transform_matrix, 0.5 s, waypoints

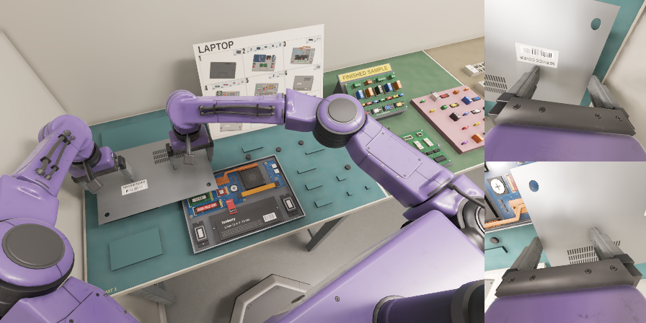R 576 70 68, 1 5 -100, 19 98 5, 94. L 618 293 69, 0 -6 -100, 19 98 -6, 94. Base. Camera 149 166 712, 46 -29 -84, -51 -86 2
right matrix: -0.981 0.193 0.009 0.576 0.193 0.980 0.052 0.070 0.001 0.053 -0.999 0.068; gripper: 0.094
left matrix: -0.982 0.190 -0.004 0.618 0.190 0.980 -0.060 0.293 -0.007 -0.059 -0.998 0.069; gripper: 0.094
base: 0.000 0.000 0.000

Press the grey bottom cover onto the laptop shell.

right matrix: -0.981 0.196 0.012 0.554 0.196 0.978 0.066 0.057 0.001 0.067 -0.998 0.069
left matrix: -0.981 0.192 -0.007 0.595 0.192 0.979 -0.073 0.271 -0.007 -0.073 -0.997 0.069
